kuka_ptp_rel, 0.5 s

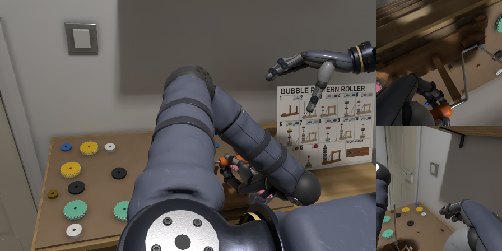R joints 80 46 -57 107 104 -58 22, 492 -42 387, -20 53 -83, 70 67 26, 96, tips 15 -12 123, 21 106 124, 4 106 125, -13 107 122, -28 104 102. L joints 94 -1 -122 109 50 -106 -34, 487 63 164, 86 50 7, -5 -5 100, 16, tips 16 -32 124, 24 -64 125, 7 -61 124, -10 -43 56, -22 -42 51. Torso joints 707. Base. Camera -63 250 670, 81 -10 -58, -4 -99 11

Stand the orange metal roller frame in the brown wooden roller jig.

R: PTP_REL {A1 0.04, A2 0.02, A3 0.02, A4 0.04, A5 0.02, A6 -0.02, A7 0.05}
L: PTP_REL {A1 -1.93, A2 0.30, A3 0.18, A4 -0.76, A5 -1.79, A6 -0.61, A7 -0.53}
L: GRIP(1.2)
